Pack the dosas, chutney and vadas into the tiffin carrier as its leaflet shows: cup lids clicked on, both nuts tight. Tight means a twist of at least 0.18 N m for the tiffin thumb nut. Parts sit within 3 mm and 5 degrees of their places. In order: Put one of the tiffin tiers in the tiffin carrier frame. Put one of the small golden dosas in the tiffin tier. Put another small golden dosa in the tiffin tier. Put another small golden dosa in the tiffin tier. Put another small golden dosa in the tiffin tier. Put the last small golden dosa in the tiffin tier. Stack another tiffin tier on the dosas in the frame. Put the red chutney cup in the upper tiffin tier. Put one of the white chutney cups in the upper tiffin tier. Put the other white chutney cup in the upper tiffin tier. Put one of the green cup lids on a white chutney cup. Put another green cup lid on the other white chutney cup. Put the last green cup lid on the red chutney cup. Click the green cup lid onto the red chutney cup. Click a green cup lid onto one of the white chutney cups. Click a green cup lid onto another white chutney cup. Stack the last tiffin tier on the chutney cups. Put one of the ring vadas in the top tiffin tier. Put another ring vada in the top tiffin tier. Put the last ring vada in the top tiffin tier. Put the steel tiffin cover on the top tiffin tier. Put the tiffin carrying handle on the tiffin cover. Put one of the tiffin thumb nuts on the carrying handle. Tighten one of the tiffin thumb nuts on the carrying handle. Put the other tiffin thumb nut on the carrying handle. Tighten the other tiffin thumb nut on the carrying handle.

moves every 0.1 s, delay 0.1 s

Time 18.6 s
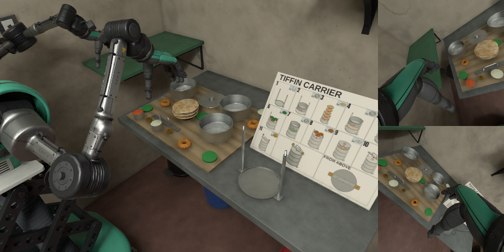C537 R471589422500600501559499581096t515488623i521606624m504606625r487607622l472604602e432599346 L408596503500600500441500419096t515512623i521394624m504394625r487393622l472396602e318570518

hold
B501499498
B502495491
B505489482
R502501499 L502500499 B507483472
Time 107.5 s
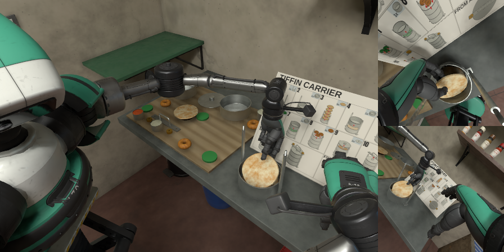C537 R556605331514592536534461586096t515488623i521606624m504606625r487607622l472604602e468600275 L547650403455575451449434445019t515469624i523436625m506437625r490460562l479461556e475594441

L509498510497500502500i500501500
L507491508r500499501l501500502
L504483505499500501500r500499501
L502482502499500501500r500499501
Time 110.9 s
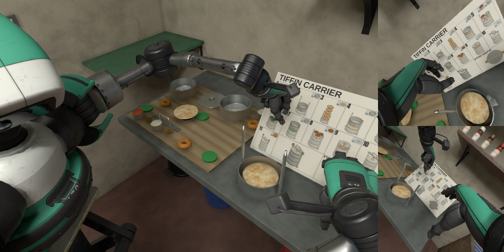C537 R556605331514592536534461586096t515488623i521606624m504606625r487607622l472604602e468599275 L551614407505600505429507430034t553450617i527397624m507406631r490459590l481461569e470579447

Lt490465472r497426483l483429498
Lt492486488i500493493m499492493r500476488l495463487
Lt496499502i501500500m500510508r500496497l501489492
Lt496508510i502508507m500553521r501528516l502503503
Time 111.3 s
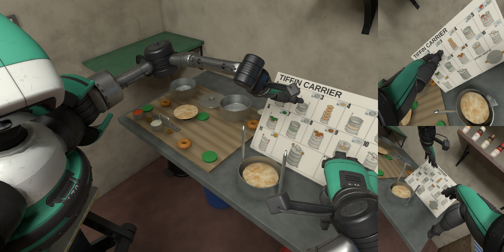C537 R556605331514592536534461586096t515488623i521606624m504606625r487607622l472604602e468599275 L551614407505600505429507430028t559398575i526361601m504351606r483361603l458385592e470579447

Lt488515516i502522517m501596497r505578507l508541513
Lt479519515i502525517m501591454r507596467l516575492
Lt479515508m501551442r505565441l516568461
Li500511505r502520450l516532454
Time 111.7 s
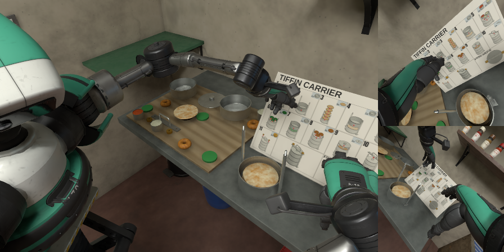C537 R556605331514592536534461586096t515488623i521606624m504606625r487607622l472604602e468599275 L551614407505600505429507430000t547413592i529380616m505449605r488442610l463431603e470579447

Lt495502500l505504471
Lt499502501m500500493l500500493
L499501499t500502500m500499495r500500498l500500498
L496506497l500500498
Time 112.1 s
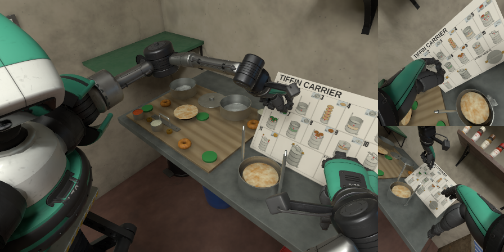C537 R556605331514592536534461586096t515488623i521606624m504606625r487607622l472604602e468599275 L551614407505600505429507430000t533420594i529390621m506460567r490462560l478463557e470579447

L493514493l500500498
L488524488l500500498
L484533484
L480540481
